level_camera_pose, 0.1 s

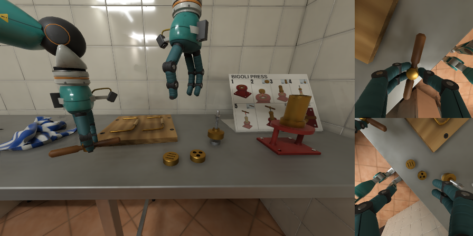R 18 22 294, -1 100 0, 55 1 83, 76, tips 0 -47 145, 12 46 147, -12 46 147. L -229 155 274, 0 100 1, 59 1 -80, 14, tips 0 16 145, 12 -14 146, -12 -18 146. Base. Head 0 17. Camera 228, 0 30 96, 100 0 0
R504505324499600500555501583076t500500500i500500500m500500500 L443539319500600501559501420014t500500500i500500500m500500500 B500500500 E500500

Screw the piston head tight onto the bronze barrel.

R515506333499600500521500598076m500501500 L445538320500600501569500427000t500490496i500507497m500509497
